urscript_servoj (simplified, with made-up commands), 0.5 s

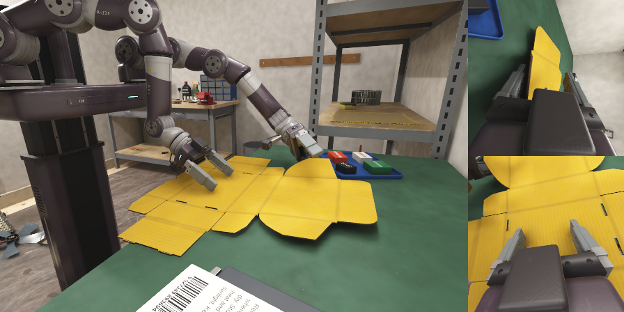R joints -39 65 16 103 34 -59 4, 490 21 881, 82 4 -57, 5 -100 0, 94. L joints 9 93 0 45 -78 -52 110, 720 119 918, 64 -68 -35, -8 -52 85, 78. Torso joints 805. Base. Camera 796 -506 1126, -43 85 -29, 90 44 -2
right: servoj([-0.6782, 1.1424, 0.2861, 1.8025, 0.5899, -1.0323, 0.0616])
right: rq_move(1)
left: servoj([0.1545, 1.6303, -0.0060, 0.7836, -1.3687, -0.9035, 1.9157])
left: rq_move(45)
set_torso([0.805])
set_base([0.000, 0.000, 0.0000])

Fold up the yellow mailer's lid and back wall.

right: servoj([-0.6715, 1.1551, 0.2842, 1.7923, 0.5841, -1.0096, 0.0567])
left: servoj([0.1390, 1.5644, 0.0283, 0.8307, -1.3366, -0.9604, 1.7833])
